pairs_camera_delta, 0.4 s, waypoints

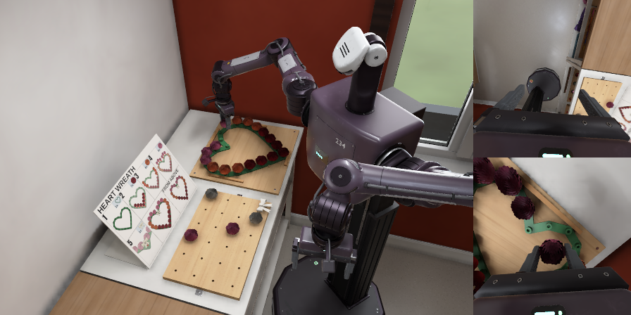R -52 -160 1847, 4 74 67, -45 -58 67, 49. L 199 262 930, 4 74 68, -97 -14 21, 110. Base. Camera 1213, -4 -74 -67

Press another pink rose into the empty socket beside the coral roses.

R: position x=-3 y=-55 z=+61 rotation rx=+0.3 ry=+0.0 rz=+0.1 grip=-14 | L: position x=+0 y=+0 z=+0 | base forward=+0 left=+0 turn_left=+0.0
